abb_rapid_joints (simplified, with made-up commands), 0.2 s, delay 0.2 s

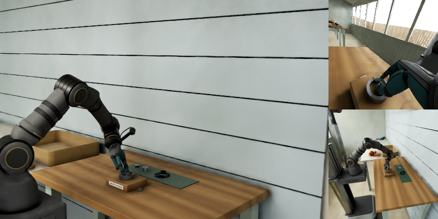R joints 15 40 32 95 128 -99 14, 434 -81 56, 15 -51 -85, -87 -48 14, 9, tips 13 25 104, 12 57 105, 5 36 59. Torso joints 540. Base. Camera -426 -1062 488, 73 67 -16, 68 -74 0
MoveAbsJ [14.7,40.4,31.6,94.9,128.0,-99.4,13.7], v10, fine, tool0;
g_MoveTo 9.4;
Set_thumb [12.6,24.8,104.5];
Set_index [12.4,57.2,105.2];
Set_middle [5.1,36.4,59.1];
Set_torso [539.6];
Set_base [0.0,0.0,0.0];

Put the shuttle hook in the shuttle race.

g_MoveTo 8.3;
Set_thumb [12.5,24.7,104.5];
Set_middle [5.0,36.4,59.0];
Set_base [0.1,0.1,0.0];
